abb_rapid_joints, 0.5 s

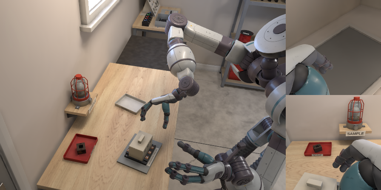R joints 132 33 -112 128 -135 77 -29, 667 26 1067, 30 45 -84, 83 -56 0, 101, tips 21 -3 153, 29 118 155, 6 119 154. L joints 39 17 27 130 32 -43 75, 678 424 1291, 83 -53 18, -48 -84 -27, 119, tips 21 14 152, 30 -130 154, 6 -130 154. Torso joints 465. Camera 907 928 1952, -15 -78 -61, -99 15 5
T_ROB_R: MoveAbsJ [132.2,33.0,-112.3,128.2,-135.5,77.3,-29.1], vmax, fine, tool0;
T_ROB_R: g_MoveTo 100.9;
T_ROB_R: Set_thumb [20.8,-3.0,153.3];
T_ROB_R: Set_index [29.3,118.0,154.8];
T_ROB_R: Set_middle [5.9,118.5,154.2];
T_ROB_L: MoveAbsJ [38.8,17.0,26.9,130.4,32.4,-42.9,75.0], vmax, fine, tool0;
T_ROB_L: g_MoveTo 119.0;
T_ROB_L: Set_thumb [21.4,13.5,151.9];
T_ROB_L: Set_index [29.9,-129.6,153.6];
T_ROB_L: Set_middle [5.8,-130.1,154.5];
Set_torso [464.7];

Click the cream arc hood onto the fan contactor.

T_ROB_R: MoveAbsJ [136.9,37.0,-111.3,138.8,-131.6,81.9,-26.1], vmax, fine, tool0;
T_ROB_R: g_MoveTo 99.5;
T_ROB_R: Set_thumb [21.7,-1.9,153.3];
T_ROB_R: Set_index [29.3,117.9,154.8];
T_ROB_R: Set_middle [5.9,118.3,154.1];
T_ROB_L: MoveAbsJ [39.0,16.9,26.9,130.3,32.4,-43.0,74.9], vmax, fine, tool0;
T_ROB_L: Set_thumb [21.3,13.5,151.9];
